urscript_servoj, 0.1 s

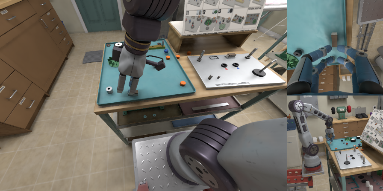R joints -30 -16 138 18 49 -152, 553 206 53, 4 30 -95, -99 15 0, 12, tips 18 -15 145, 18 13 144, -18 13 145, -18 -13 145. Torso joints 156. Base. Camera 318 179 317, 57 -9 -81, -16 -99 0
servoj([-0.5271, -0.2853, 2.4056, 0.3199, 0.8515, -2.6499])
rq_move(231)
set_thumb([0.018, -0.015, 0.145])
set_index([0.018, 0.013, 0.144])
set_middle([-0.018, 0.013, 0.145])
set_ring([-0.018, -0.013, 0.145])
set_torso([0.156])
set_base([0.000, 0.000, 0.0000])

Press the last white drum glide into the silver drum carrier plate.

servoj([-0.5385, -0.2637, 2.4246, 0.3307, 0.8086, -2.6550])
rq_move(211)
set_thumb([0.018, -0.019, 0.146])
set_index([0.018, 0.019, 0.146])
set_middle([-0.018, 0.020, 0.146])
set_ring([-0.018, -0.019, 0.146])
set_base([0.000, 0.000, 0.0001])
